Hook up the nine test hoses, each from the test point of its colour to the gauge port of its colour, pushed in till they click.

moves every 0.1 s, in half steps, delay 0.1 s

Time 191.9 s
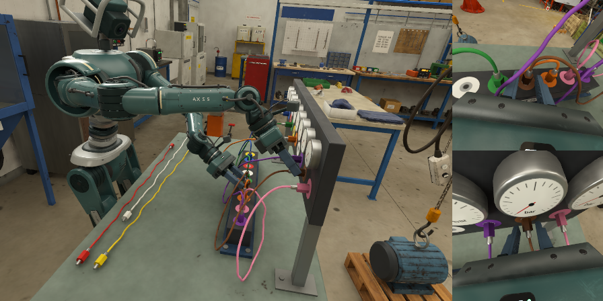C525 R551583392563574476487479403032e442547400 L525624438579547461455502411032e466585531

R391506493506526506500 L393488510527510506500e513488514
R379526482509534505500 L387498516536514509500e511482509
R379542474509540505500 L395504527543516513500e509482505
R391548470508542502500 L410508548544518516500e514480515
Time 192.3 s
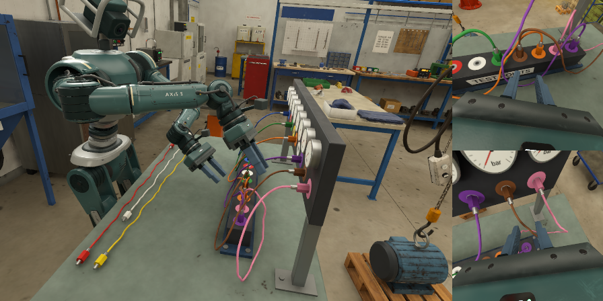C525 R528585390555576467468482407032e428546388 L504622442574558465448517417032e469583535

R399552467506542501500 L424508565545520519500e519480527
R405554469504540500500 L438510580544520520500
R408552468504540500500 L447508589543520522500
R409550469504540500500 L456510597542520524500
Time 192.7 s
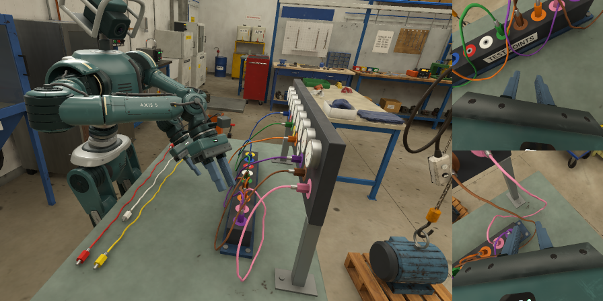C525 R507596384544578454442486420032e415550381 L489624456561576477433533433032e472580541

R408550471504540498500e453514485 L463510601541520526500
R407552472502540497500e452514487 L467512606542522524500
R407552472502540497500e453516489 L468514608542524524500
R405552473502540497500e448516491 L469516611541524526500
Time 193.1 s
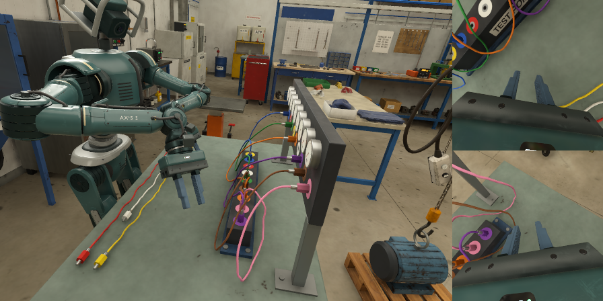C525 R487606378531578445421489440032e404553378 L481626478544589493419537455032e476577552

R404550475502540497500 L470514612539524525500
R405550478500540496500 L472514613537526524500e509472561
R404550479500540496500 L471514615539526525500e510456559
R401550480500540496500 L472514618539526525500e507454557
